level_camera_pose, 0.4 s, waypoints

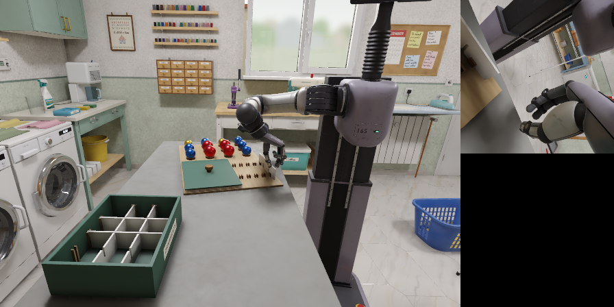R 156 328 813, 5 98 -20, 98 0 21, 13, tips 13 26 105, 20 52 105, 5 52 105, -9 34 55. Base. Camera 1315, 1 34 94, 100 -2 0
R539582453505598480598500521013t500500500i500500500m500500500r500500500 B500500500

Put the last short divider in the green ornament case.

R539582453505598480598500521014t499500500i500501500 B394486497
